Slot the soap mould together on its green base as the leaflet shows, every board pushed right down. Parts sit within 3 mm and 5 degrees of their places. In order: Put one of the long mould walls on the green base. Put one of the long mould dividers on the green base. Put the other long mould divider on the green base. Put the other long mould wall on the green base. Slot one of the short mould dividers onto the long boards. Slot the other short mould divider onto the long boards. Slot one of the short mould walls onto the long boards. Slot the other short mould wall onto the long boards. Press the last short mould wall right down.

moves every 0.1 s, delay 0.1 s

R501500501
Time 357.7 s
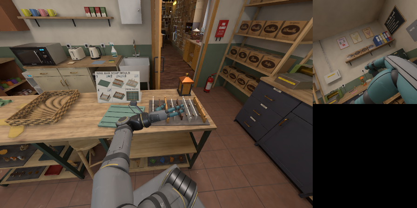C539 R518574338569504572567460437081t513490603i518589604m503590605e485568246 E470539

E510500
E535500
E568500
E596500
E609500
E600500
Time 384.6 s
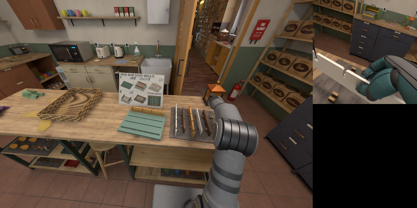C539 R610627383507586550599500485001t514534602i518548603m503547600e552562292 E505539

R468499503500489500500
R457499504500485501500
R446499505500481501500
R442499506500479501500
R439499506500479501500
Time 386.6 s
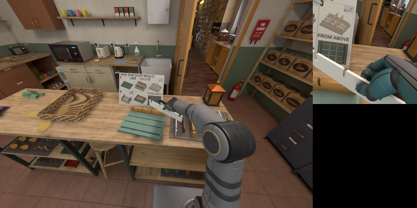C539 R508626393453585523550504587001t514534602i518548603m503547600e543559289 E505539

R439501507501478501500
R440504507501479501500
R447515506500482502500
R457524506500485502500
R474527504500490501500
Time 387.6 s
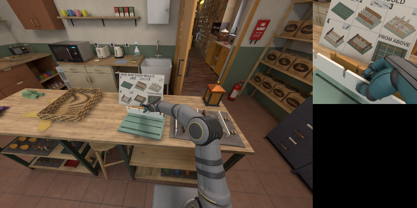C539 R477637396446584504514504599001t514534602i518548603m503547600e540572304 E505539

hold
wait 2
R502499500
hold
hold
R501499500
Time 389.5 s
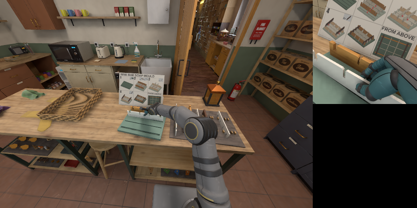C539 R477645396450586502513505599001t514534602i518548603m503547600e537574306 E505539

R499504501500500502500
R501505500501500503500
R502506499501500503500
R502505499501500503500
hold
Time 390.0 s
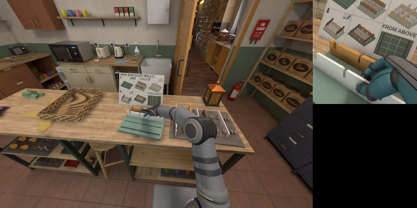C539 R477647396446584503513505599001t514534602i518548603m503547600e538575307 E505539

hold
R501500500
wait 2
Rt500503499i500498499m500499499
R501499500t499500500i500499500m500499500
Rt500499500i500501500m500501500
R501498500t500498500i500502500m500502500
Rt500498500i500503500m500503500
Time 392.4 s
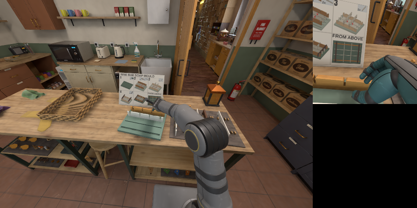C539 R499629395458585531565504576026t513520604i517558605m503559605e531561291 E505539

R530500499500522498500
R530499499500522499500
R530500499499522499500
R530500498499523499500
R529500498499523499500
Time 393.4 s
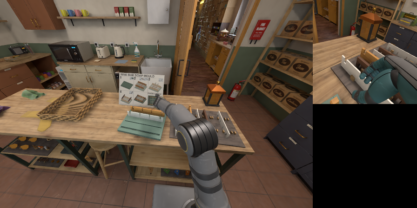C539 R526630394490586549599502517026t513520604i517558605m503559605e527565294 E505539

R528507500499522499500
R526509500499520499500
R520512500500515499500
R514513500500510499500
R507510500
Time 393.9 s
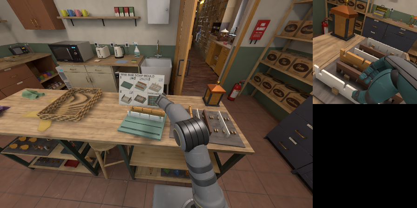C539 R537633394506587550599501488026t513520604i517558605m503559605e526570300 E505539

R503505500500502500500
hold
hold
R501499500
R501500500
R501505500
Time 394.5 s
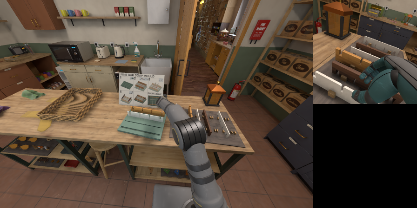C539 R538635394507587549599500485026t513520604i517558605m503559605e526571300 E505539

R501512500
R500518500
R500522500
R501522499
R501521500e501506506
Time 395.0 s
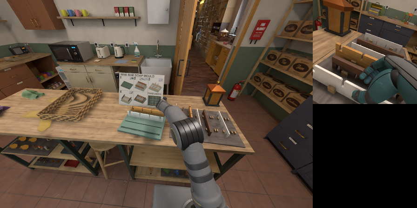C539 R538643394507587549599500485026t513520604i517558605m503559605e524573302 E505539

R501518500
R501515500
R501509500
hold
hold
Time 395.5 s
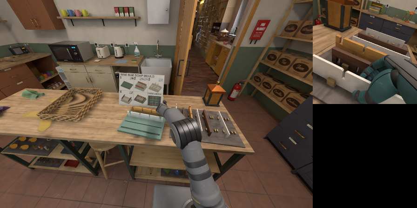C539 R538649394507587549599500485026t513520604i517558605m503559605e525575304 E505539

hold
Rt500503500i501498500m500498500
Rt500505500i501495499m500495498
Rt500508499
Rt501508499i501495499m500495499
Rt501508498i500495498m500496498
Rt501507498m500496498
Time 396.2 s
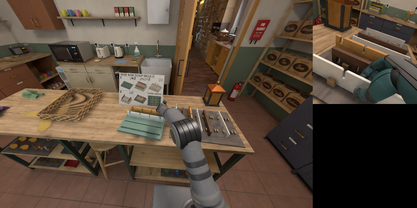C539 R538649394507587549599500485012t513528604i519553604m503553603e525575304 E505539

Rt501507498i499495498m500496498
Rt501506499i500496498m501496498
Rt501505499i500496498m501496498
Rt500505499i500496498m501496498
Ri500496498m500496498
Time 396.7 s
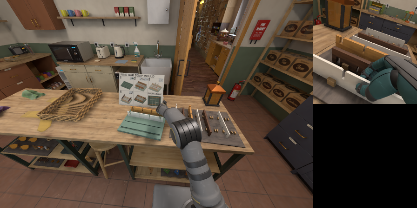C539 R538649394507587549599500485002t514534602i519548602m504549601e525575304 E505539

hold
hold
R501493500t500506498
R501484500
R501472500
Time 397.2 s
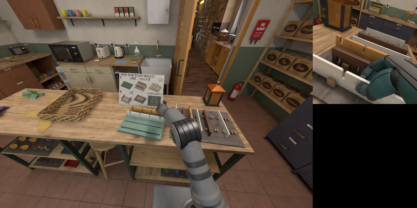C539 R538648394507587549599500485001t514534603i519548601m504548601e525574304 E505539

R501462499
R501457499
R501457499
R501465500
R501475500
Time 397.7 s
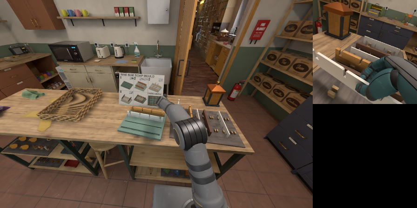C539 R538632394507587549599500485001t514534603i519548601m504547600e527569299 E505539

R501486500
hold
hold
hold
R496499497500497500500
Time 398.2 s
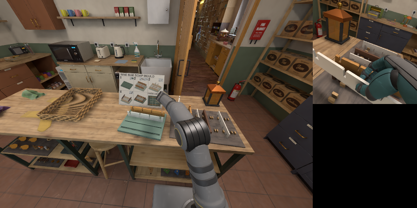C539 R539627394507587549599500485001t514534603i519548601m504547600e527569299 E505539

R491499494500493501500
R483499490500487501500
R477499487499483502500
R472499485499480502500
R470499484499478502500
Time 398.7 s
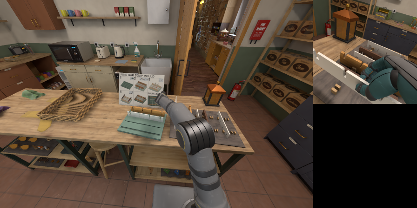C539 R532627391498587549600502501001t514534603i519548601m504547600e528563292 E505539

R470499484499477502500
R469499485499477503500
R469499486499477503500
R469499488499477503500
R470499489499477502500
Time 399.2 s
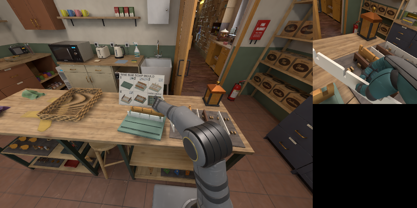C539 R517627384479587544594505535001t514534603i519548601m504547600e530557283 E505539

R470498490499477502500
R470498491499477502500
R470499492499477503500
R470499495499477503500
R469499497499477503500
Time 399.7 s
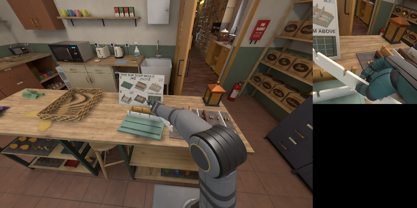C539 R503626379462587533575508565001t514534603i519548601m504547600e533555279 E505539

R470499499499477502500
R469499501499477502500
R470499504499477503500
R470500506499477503500
R471502507499477503500
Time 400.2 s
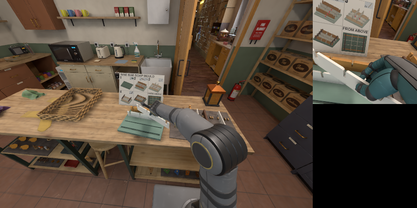C539 R488626379451586516548512587001t514534603i519548601m504547600e534557283 E505539

R471506508499477503500
R472514508499478503500
R474521507500480503500
R482525505500486502500
R490523503500492501500
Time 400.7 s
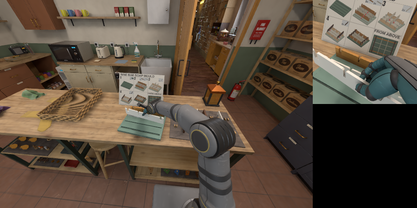C539 R475632381446584497517514598001t514534603i519548601m504547600e537563294 E505539

R496515501
hold
hold
hold
R501506500499499499500
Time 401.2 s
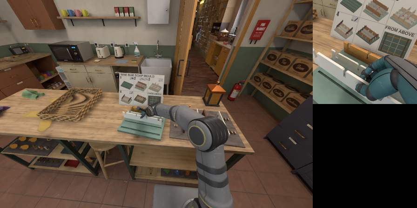C539 R473637382446584495512514598001t514534603i519548601m504547600e537565297 E505539

R501512499498499497500
R501516499498500496500
R501516499498500495500
R501513500
R501509500
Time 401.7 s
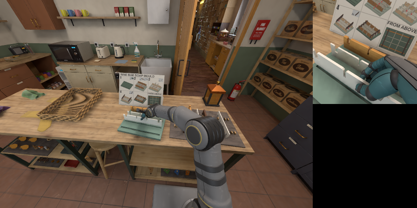C539 R473643381450586492512516598001t514534603i519548601m504547600e535567299 E505539

R500507501
R498505500
R497504501500500501500
R498503501
R500504501501500502500
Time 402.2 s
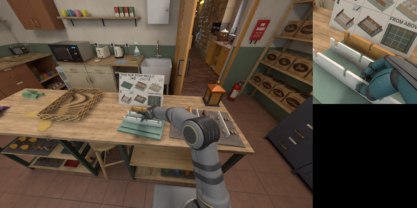C539 R473646381450586492512516598001t514534603i519547601m504547600e534568300 E505539

R501505500501500502500
R502506499501500503500
R502505499
R502504499500500502500
hold
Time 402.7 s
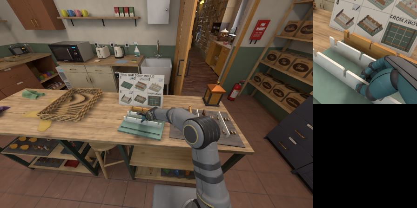C539 R473648381447585493512516598001t514534603i519547601m504547600e535568300 E505539

R501501500
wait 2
Rt500503499i500498499m500499499
R500500500t501500500i500499500m500499500
Rt500499500i500501500m500501500
R500499500t500498500i500502500m500502500
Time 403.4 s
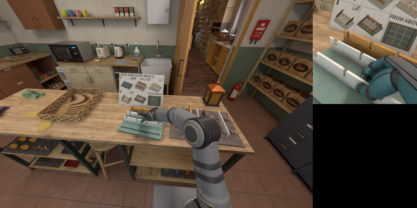C539 R473648381447584493512516598002t514533603i519547601m504547600e535568301 E505539

R501498500i500503500m500503500
R501496500t500497500i500503501m500503501
R501489500t500495500i500505501m500504501
R502480500t499492501i500506503m500505503
R505465500500502500500t499492501i499506503m500506504e508489488
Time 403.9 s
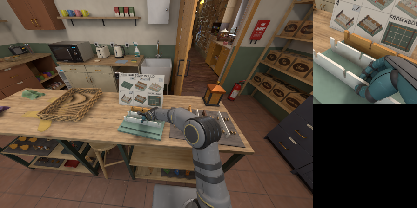C539 R473646381447584493512516598011t514528603i519552602m504551601e535567299 E505539

R511455500500505500500t499493501m500505503e509485482
R524458501501511499500i499502501m500504502e506482476
R536469502501517498500
R544483502501521498500i500501500
R547492502501523498500
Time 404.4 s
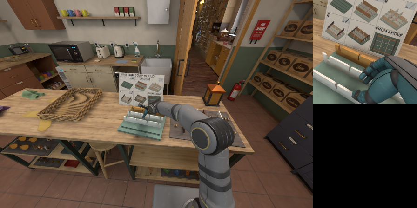C539 R482630382448585501526515595024t513521604i518557605m504558605e537560290 E505539

R548498502501523498500
R547499503501523497500
R547500503501523497500
R546500503501523497500
R547500503501523497500
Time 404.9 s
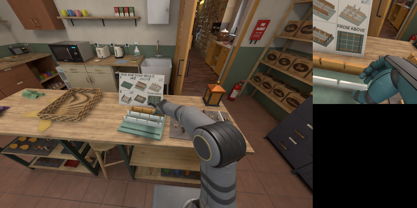C539 R503629384454586520558512581025t513520604i518558605m504558605e535557283 E505539

R547500503501523497500
R546500503501523497500
R546500503501523498500
R546500503501523498500
R546500503501523498500
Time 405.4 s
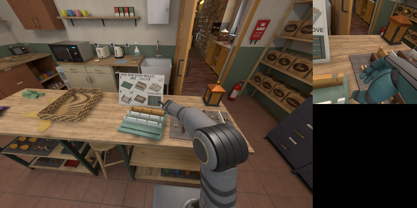C539 R523629386467587536583508556025t513520604i518558605m504558605e535556282 E505539

R546500504501523497500
R546500504501523497500
R546500504501523497500
R546500503501523497500
R545501504501523497500
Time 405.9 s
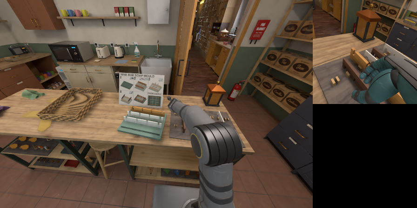C539 R544629388485588546597504524025t513520604i518558605m504558605e534558286 E505539

R545503504501523498500
R543506504501522498500
R540509504501520498500
R530513503500515498500e503512518
R520515502500510499500
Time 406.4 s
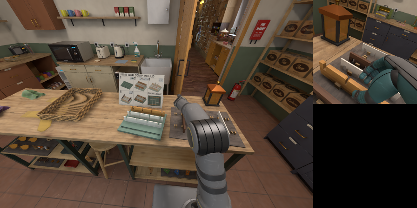C539 R563632389503587549600501491025t513520604i518558605m504558605e534563294 E505539

R510512501
hold
hold
hold
hold
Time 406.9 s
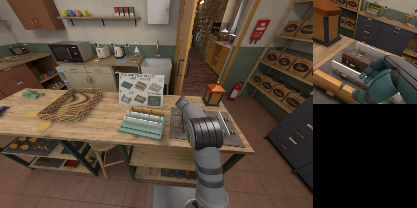C539 R567635390507587548599501485025t513520604i518558605m504558605e534565297 E505539

hold
R501505500
R501512500
R501519500
R500522500
R500522500
R500520500
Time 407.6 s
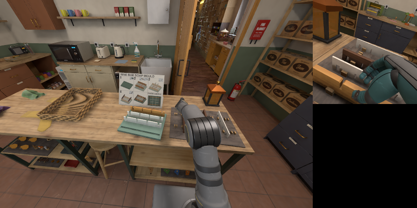C539 R567642390507587548599500485025t513520604i518558605m504558605e533567299 E505539

R501518500
R501515500
R501509500
hold
hold
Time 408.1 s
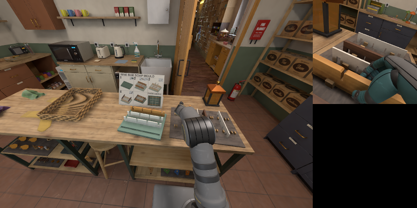C539 R567649390507587548599501485025t513520604i518558605m504558605e533569301 E505539

R500500500
hold
Rt500505500i500497500m500497500
Rt500506500i501494499m500494498
Rt501509499
Rt501510498i500494499m500494498
Rt501510497i499494498m500495497
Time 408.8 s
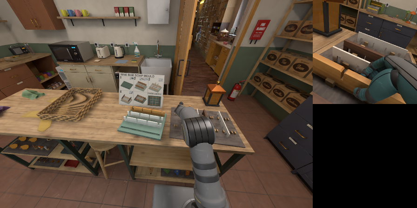C539 R567649390507587548599501485011t514528604i519552604m504552603e532570301 E505539

Rt501509497i499494498m500495497
Rt501510497m500495497
Ri500495498m500495497
Rt500510496
hold
hold
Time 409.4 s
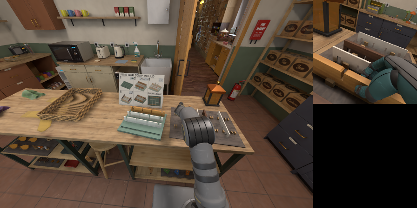C539 R567649390507587548599501485008t513530603i519550603m503551602e532570301 E505539

R501492500
R501484500
R501472500
R501463499
R501457499
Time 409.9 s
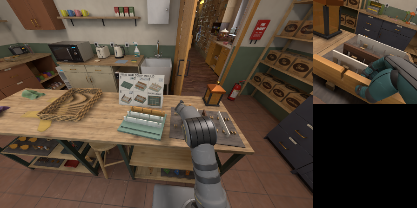C539 R567643390507587548599501485008t513530603i519551603m503551601e533567298 E505539

R501457499
R501465500
R500475500
R500485500
hold
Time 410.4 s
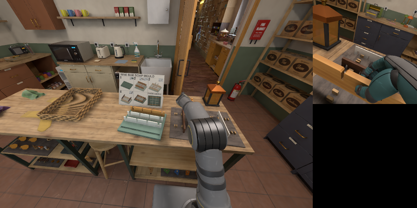C539 R567627390507587548599501485008t513530603i519551603m503551601e535563294 E505539

hold
hold
R495500499500497500500
R487500497500494500500
R475499494500488500500
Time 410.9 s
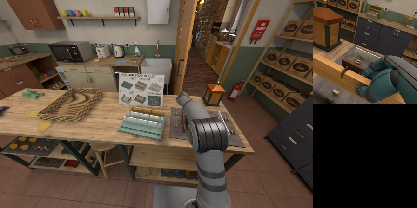C539 R565627389505587549599501488008t513530603i519551603m503551601e535562293 E505539

R466499491500484500500
R458499489500481501500
R454499488500479501500
R452499488500478501500
R452499488500478501500
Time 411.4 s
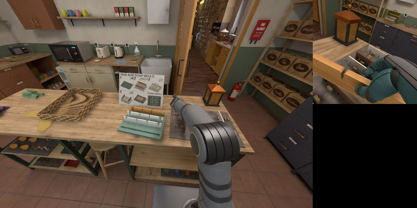C539 R547626385491587548599501516008t513530603i519551603m503551601e534557283 E505539

R452499489500478501500
R452499489500478501500
R452499489500478501500
R452499488500478502500
R452499489500478502500
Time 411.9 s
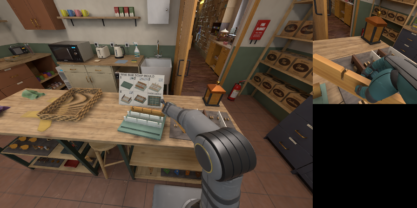C539 R524626379475587543588502548008t513530603i519551603m503551601e534554276 E505539

R452498489500478501500
R452499489500478501500
R452499489500478501500
R451499489499478501500
R452499489499478501500
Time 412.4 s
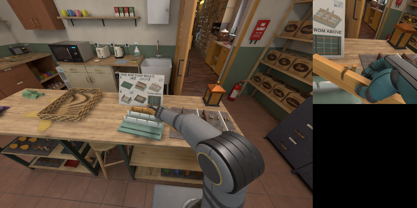C539 R502626374461587532567503574008t513530603i519551603m503551601e534553273 E505539

R452499490500478501500
R452499490500478501500
R451501490500478501500
R452505490500478501500
R457515491500480501500
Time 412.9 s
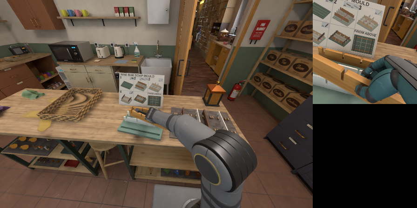C539 R480627369452586517539504592008t513530603i519551603m503551601e532554275 E505539

R464524492500483501500
R476527495500489501500
R488523497500494501500
R497514499
hold
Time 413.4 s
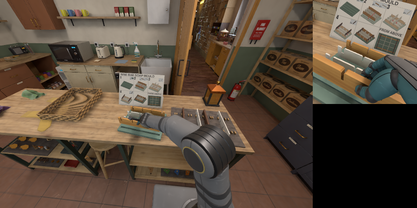C539 R469637366450586508523504597008t513530603i519551603m503551601e528557280 E505539

R501501500
hold
hold
R501505500499500499500
R502512500
R502516500498499498500
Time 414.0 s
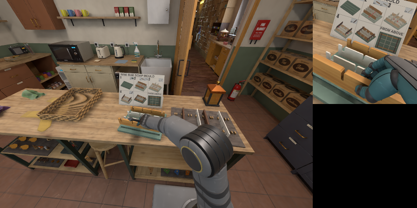C539 R469638366450586508523504597008t513530603i519551603m503551601e527557281 E505539

R502516499498499498500
R501512499
R500510499500500499500
R499507501
R498505501
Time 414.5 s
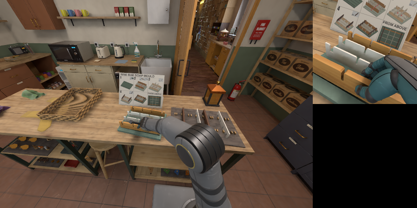C539 R469644366452587506522505597008t513530603i519551603m503551601e524559283 E505539

R498504501
R498503501500500501500
R499504501500500502500
R500504500500500503500
R501506500501500503500
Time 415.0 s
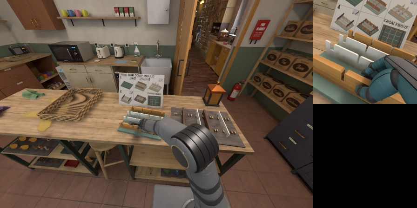C539 R469646366451587506522506597008t513530603i519550603m503551601e522560283 E505539

R502506499501500503500
hold
hold
hold
hold
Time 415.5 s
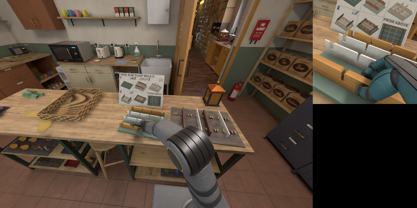C539 R469648366448585507522505597007t513530603i519550603m503551601e519560282 E505539

Rt500505498i500498499m500498499
Rt499500500i500499500m500499500
R500500500t500499500i500501500m500501500
R500499500t500498500i500502500m500502500
Rt500498500i500503500m500503500
R501497501
R501490501i500501500
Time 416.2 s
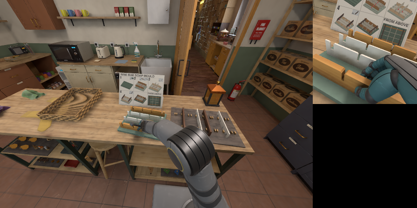C539 R469648366448585507522505597013t513528603i519553603m503553601e520560282 E505539

R502479501t500496501i500501501m500502502
R506464501501498499500t500495501i499502502m500502503
R512454502502496498500t500494501i499503502m500503503
R524457504504491494500i499503501m500503502
R536468506506486491500
